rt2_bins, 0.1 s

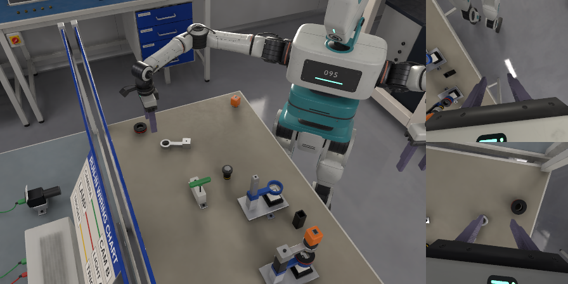R 391 -640 103, 0 1 -100, -71 -70 -1, 78. L 421 310 290, 0 0 -100, -44 90 0, 60. Base. Camera 1303 -6 1135, -64 -25 -73, -37 93 1

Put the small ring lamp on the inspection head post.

0 123 112 123 128 128 128 99 128 128 128 128 128 128 135 128 128 128
